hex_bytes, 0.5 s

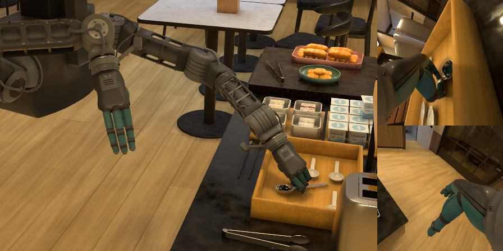R -122 582 1167, 17 99 4, 18 1 -98, 96, tips 15 -12 123, 21 106 124, 4 106 125, -13 107 122. L 332 893 1456, 50 87 5, -27 10 96, 3, tips 17 -31 106, 19 -54 108, 7 -45 64, -10 -43 57. Base. Camera 903, 1 43 90, 100 -2 0

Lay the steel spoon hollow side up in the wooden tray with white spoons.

8008008008008008000008008008008008008008008008008008008007F97FE7F5800800800D1E7EF8A18247D86F482B800801825800819826800800800
